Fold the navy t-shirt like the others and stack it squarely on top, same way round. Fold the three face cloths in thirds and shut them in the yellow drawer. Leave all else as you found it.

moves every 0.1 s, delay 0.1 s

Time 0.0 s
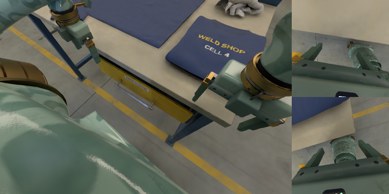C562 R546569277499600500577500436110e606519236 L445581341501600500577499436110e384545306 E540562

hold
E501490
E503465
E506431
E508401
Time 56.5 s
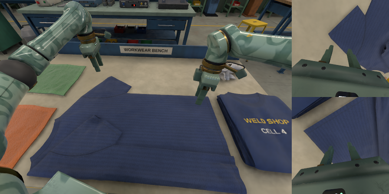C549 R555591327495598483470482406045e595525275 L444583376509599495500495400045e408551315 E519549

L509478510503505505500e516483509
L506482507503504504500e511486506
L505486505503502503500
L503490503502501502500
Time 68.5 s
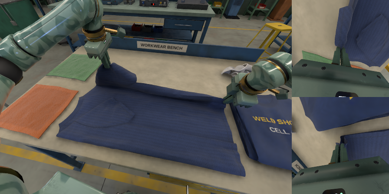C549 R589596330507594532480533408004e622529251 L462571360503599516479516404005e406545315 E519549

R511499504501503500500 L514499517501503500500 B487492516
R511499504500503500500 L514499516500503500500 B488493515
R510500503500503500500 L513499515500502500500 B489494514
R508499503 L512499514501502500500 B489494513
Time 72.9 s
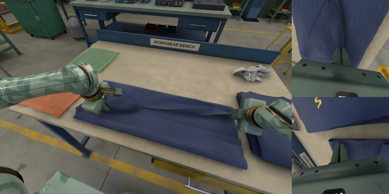C549 R593605317516582555476557421004e631537235 L460603325507597523472525407005e386558296 E519549

hold
hold
hold
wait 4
R500500499500500499510 L500500500500500500505
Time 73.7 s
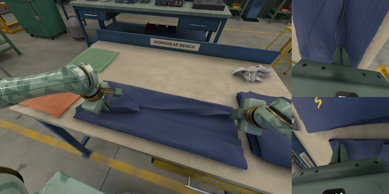C549 R593605317516582555476557421004e631537235 L460602325507597523472524407005e386558296 E519549

R499499498500501499506 L500499499499500501500
R499499498500501500510 L499499499499500501509
R500498498499500500500 L499499499499500500500
R500498497498500500512 L500499498498500500508
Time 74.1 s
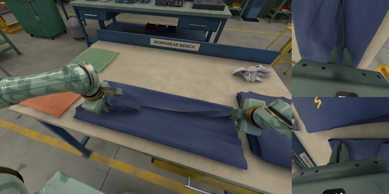C549 R593605317517582554476557421014e631537236 L460602325506597523472523407018e387558297 E519549

R499498497 L500499498
R499498497499500501500 L499499498498500501500
R497498491496500501500 L497499492495500502500
R495498485493500502500 L496499487493500502503
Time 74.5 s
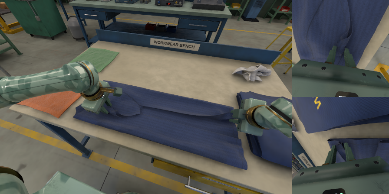C549 R593604315516584552476555420026e631536235 L460602325506598520472521406026e387557297 E519549

R493498482492500502500 L495499484491500503500
R494498482492500502504 L495499484491500503500
R494498482492500503500 L495499484491500503500
R494497482491500503509e499491500 L495497485492500503506
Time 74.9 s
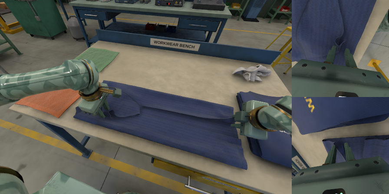C549 R591604309514589543474545415026e631534234 L458602319502600508471508405029e387556298 E519549

R495491486490500503500 L498491489494500502500
R496483489488500503505 L501484494496500501505
R497480490487500503500 L503481496497500501500
R496479491487500504505 L503481496498500501505
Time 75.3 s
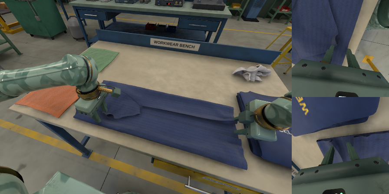C549 R588600302510595529472531409040e631530234 L457598314499600499471498404040e388553299 E519549

R496478491487500504500 L503482496498500500500
R496480492488500503500 L502483496498500500500
R497488495493500502500 L501489498
R499495498
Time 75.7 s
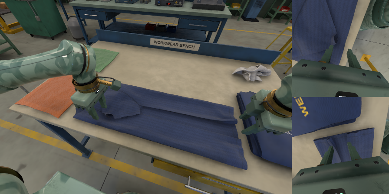C549 R586590299504599510471510405045e629523237 L458590312499600496471495405045e390549302 E519549

hold
hold
hold
R499500500 B500499500
R498500500 B500498500
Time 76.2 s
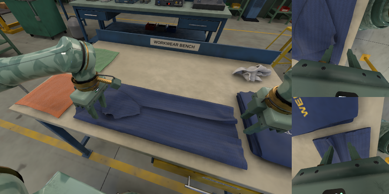C549 R586589298503600509471509405045e629523237 L459589312499600495471495405045e390549302 E519549

R497500500 B501497500
R495500501 B501495500
R493500501 B501493499
R492499501 B501492499
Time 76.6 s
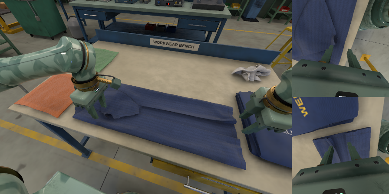C549 R585589299503600509471509405045e629523238 L459589312499600495471495405045e390549302 E519549

R491499501 B501491499
R490500501 B502490500
R488500501500499500500 B502489500
R487500502 B502488499
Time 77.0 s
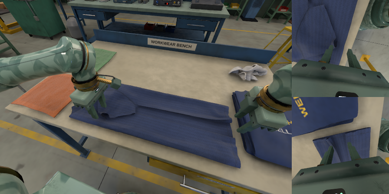C549 R580589299503600509471509405045e627523242 L459589312499600495471495405045e390549302 E519549

R487499502 B502487499
R486499503 B502486499
R485500503 B502485499
R484500502 B503485499
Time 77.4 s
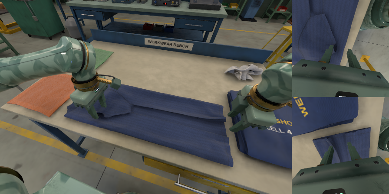C549 R575589301503600509472509405045e624523246 L459589312498600495471495405045e390549302 E519549

R484499502 B503484499
R484499503 B503484499
R483500503 B502484499
R483500503 B502484499
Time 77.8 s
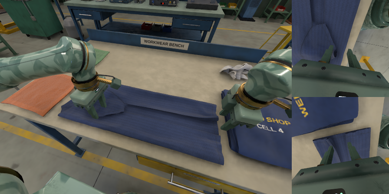C549 R568589302503600509472509405045e621522251 L459589312498600495471495405045e390549302 E519549

R483499502 B503483499
R484499502 B503483499
R485500503500499500500 B503484499
R484499503 B502485499
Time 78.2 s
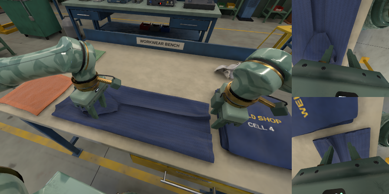C549 R560590303503600509472509405045e616522258 L459589312498600495471495405045e390549302 E519549

R484499502 B502485499
R485500502 B502486499
R487500502 B503487499
R487500502 B502487499
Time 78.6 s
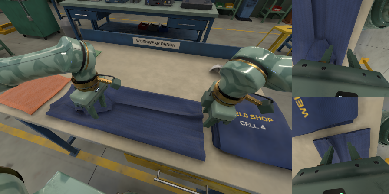C549 R553589305503600509472509404045e612522262 L459589312498600495471495405045e390549302 E519549

R488500502 B502488499
R490499501 B502490499
R490499501 B502491500
R491500501 B501492500
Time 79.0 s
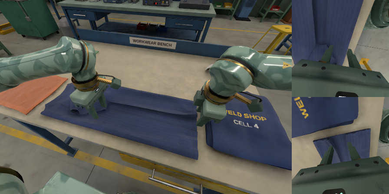C549 R548589306503600509472509404045e608523266 L459589312498600495471495405045e390549302 E519549

R493499501 B501493500
R495499500 B501494499
R496499500 B501496499
R497500500 B500497500
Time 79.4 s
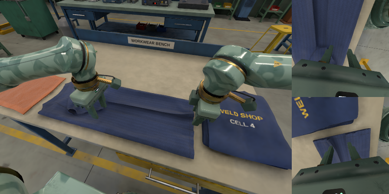C549 R545589306503600509472509404045e606523267 L459589312498600495471495405045e390549302 E519549

hold
hold
R500499500
hold
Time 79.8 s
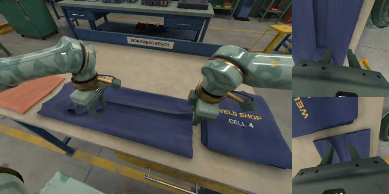C549 R545590306503600509472509404045e606523267 L459589312498600495471495405045e390549302 E519549

hold
hold
R499500496500506500500 L514500505500506500500
R497500493499513501503 L528500511501513500503
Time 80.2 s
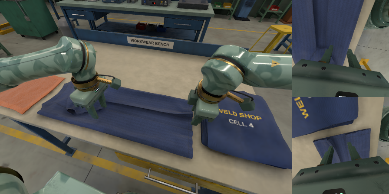C549 R545589306503600509469509405045e606523267 L461589313498600495467495406045e392549304 E519549

R497501493499515501500 L534499513501515499500
R497500492499515501500 L533499512501515499500
R496500491499515501500 L532499511501515499500
R497500491499515501500 L532500512501515499500
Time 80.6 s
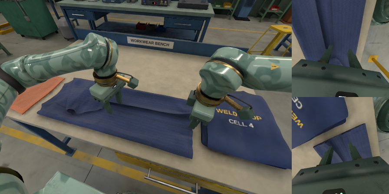C549 R543590303503600507450507413048e606524268 L474589318498600496449496414048e403552312 E519549

R498500492499515501500 L532500513501515500500
R497500492499516501503 L533500512501515499503
R496500492499515501500 L533499512501514499500
R496500492499514501500 L532499512501514499500
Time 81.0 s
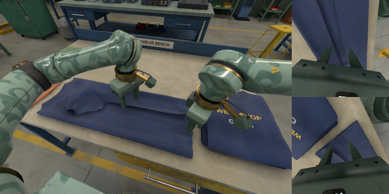C549 R542590299503600504430505429051e606526268 L489589324498600497429497429051e421555319 E519549

R497500492499515501500 L532500512501515499500
R497501492500515501500 L532500512501515499500e531502505
R496500492500515501500 L533499513501515499500e531497505
R496500492499515501503 L533499513501515499503e531498504
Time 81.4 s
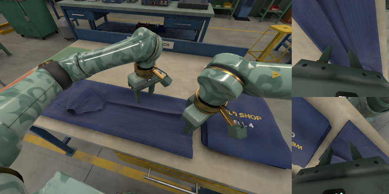C549 R540590296502600503415503447051e606528268 L504589330499600498415498447051e436555322 E519549

R497500492499515502500 L532500513501515499500e533503501
R497500492499515502500 L532499512501515499500
R496500492499515501500 L533499512501515499500e533500498
R496501492499515501500 L532500511501514499500e531499497
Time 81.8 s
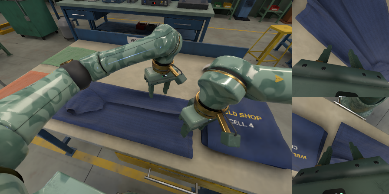C549 R538590292500600501405501468054e607531268 L518589335499600499405499468054e451555322 E519549

R497504494499514501500 L528503506501514499500
R498508496500514500500 L525507499501514499500
R498510496500513500500 L523509496501514499500
R498510496500513500500 L523510495501513499500
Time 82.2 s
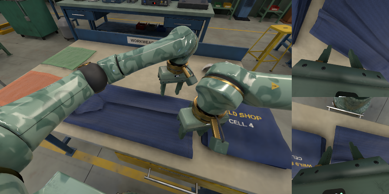C549 R538593291500600500401500487054e607533268 L528592336500600499401500487054e460557320 E519549

R498509497500514500500 L523510495501513500500
R498509497500514500500 L523509495500514500500
R498510496500513500500 L523509496500514500500
R498510496500513500500 L524509496501513499500
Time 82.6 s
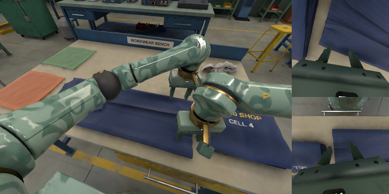C549 R537598289500600500400500510054e606539269 L540597334500600499401500510054e473561314 E519549

R498509497500514500500 L523509495501513499500
R498509497500513500500 L522509495500513500500e524506484
R499505498501507500500 L513505497500508500500
L504501499
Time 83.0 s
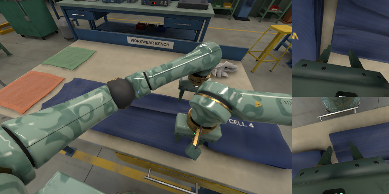C549 R536602288500600500404500527054e606543269 L548601332500600499404500527054e482563309 E519549

R499499500500500500500
hold
R499502499 L500502499
R496512499 L499512498
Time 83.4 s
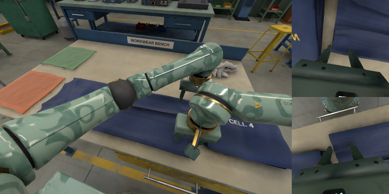C549 R536602288500600500404500527054e606543269 L549601332500600500404500527054e483563309 E519549

R492521500 L498521497
R494516500 L498516497
R498505500 L499505499
hold
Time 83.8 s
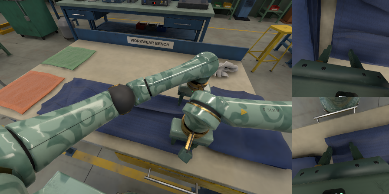C549 R534608288500600500404500527054e604547269 L548607332500600500404500527054e482567307 E519549

hold
hold
hold
R499501499 L500501499
R499502499 L500502499
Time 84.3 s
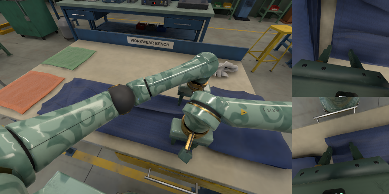C549 R534608288500600500404500527054e604547270 L548607332500600500404500527054e482567307 E519549

R500502499 L500503499
R500502500 L499503500
R500502500 L499503500
R500503499 L500503500
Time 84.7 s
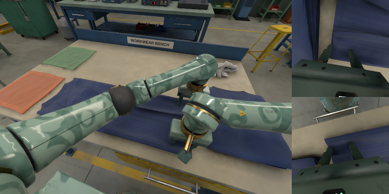C549 R534609288500600500404500526054e604548270 L548609332500600500404500527054e481568307 E519549

R500503499 L500503500
R500502500
R500502500
hold
L500503500
R500503500500501500495 L500503500500500500495
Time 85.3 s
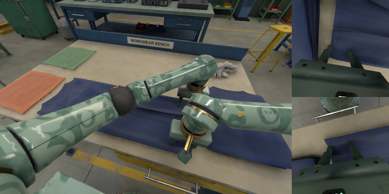C549 R534610288500600500404500526054e604548270 L548609332500600500404501527054e482568307 E519549

hold
R499502500 L499502500
R499502500500500500497 L498503500
R500502500500500500490
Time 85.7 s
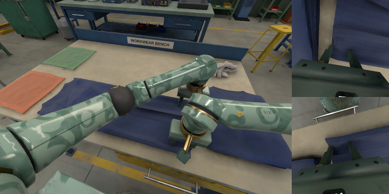C549 R534610288500600500404500527047e603548270 L548609332501600500404501527049e481569307 E519549

hold
R500503500500500500509
L499502500500500501500
R500502499500500500494 L499503500500500501494
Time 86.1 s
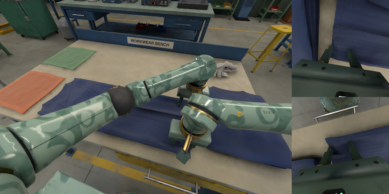C549 R534610288501600500404500527049e603548270 L548609332501600500404501527049e481569307 E519549

hold
R500502500499500501494 L498503500500500501493
R499502500
R499503500500500500500 L498503500
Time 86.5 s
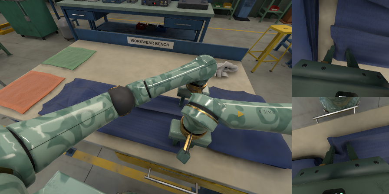C549 R533610288500600500404500527037e603548270 L548609332500600500404500527037e481569307 E519549

hold
hold
hold
R499502500
hold
hold
hold
hold
R500503500
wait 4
R499502500
hold
hold
R500503500
hold
hold
hold
L499504500
hold
R500502500 L499503500
hold
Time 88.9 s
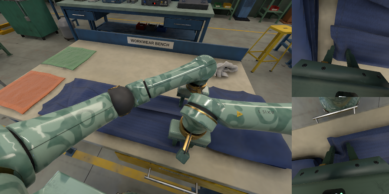C549 R533610288500600500404500527037e603548270 L548609332500600500404500527036e481569307 E519549

hold
R500503500
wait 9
R500502500
hold
hold
R500503500
hold
hold
hold
hold
hold
hold
hold
hold
R500502500500500500493 L499504500500500500494
R499502501
R499503501 L498503500
hold
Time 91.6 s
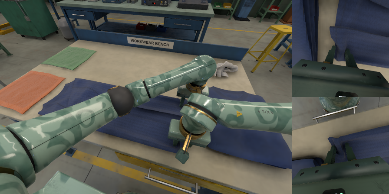C549 R533610288500600500404500527030e603548270 L548609332501600500404501527031e481569308 E519549

R500503500500500501494 L499503500499500501494
R499503500 L499504500
R499502500500500500494 L498504500500500500493
L498503500
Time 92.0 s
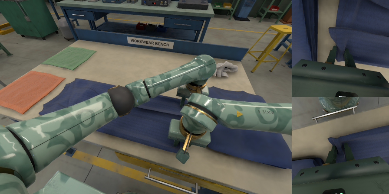C549 R533610288500600500404500527020e603548270 L547609332501600500404501527019e480569308 E519549

R499503501500500500493 L498503501500500501493
hold
R499503500500500500493 L498503500500500500493
R499503500499500500493 L498503500500499500493
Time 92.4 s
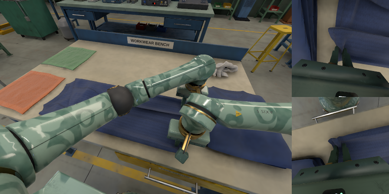C549 R532610289500600501404500527008e602548271 L547609332501600500404501528008e480569308 E519549

R498502500 L498504501
hold
R499503501 L498503500
hold
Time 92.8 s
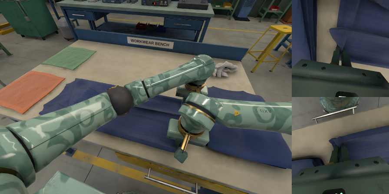C549 R532610289500600500404500527008e602548271 L547609332501600500404501527008e480569308 E519549

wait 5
L499504501
hold
hold
L499503500
hold
hold
hold
R500502500
hold
R499503500
hold
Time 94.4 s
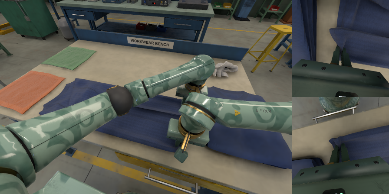C549 R532610289500600500404500527008e602548271 L547609332501600500404500527008e480569308 E519549

hold
L499504501
hold
L499503500
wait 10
R500502500
hold
R500503500
hold
hold
R500503500500500500500
hold
hold
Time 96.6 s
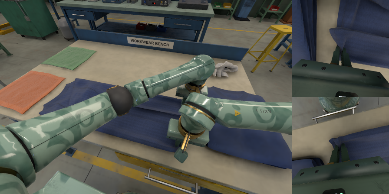C549 R532610289500600500404500527008e602548271 L546609332501600500404501527008e480569308 E519549

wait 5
R500502500
hold
R499503500 L498504501
hold
L498503501
hold
hold
hold
hold
R495490501 L495492502500500501500
R491479502 L490480503
R488474503 L488474503
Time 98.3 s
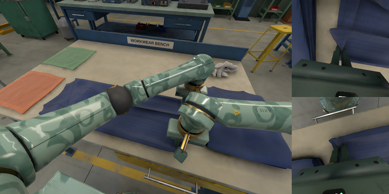C549 R531607289500600500404500527008e600546272 L545606333500600500404500527008e478567309 E519549

R487474503 L487474502
R486475503 L486475504e486481514
R486476504 L485476504499500501500e484477515
R486476504 L485476504e485478513
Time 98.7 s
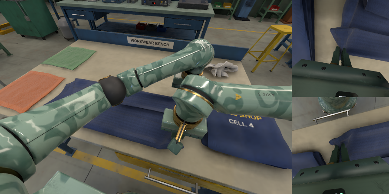C549 R525596290500600500404500527008e595539276 L539595334500600501404500527008e472559316 E519549

R486477503 L486477504e486481511
R484476504 L484475504e482476512
R482475504 L481475504e480474512
R481475504 L480475505
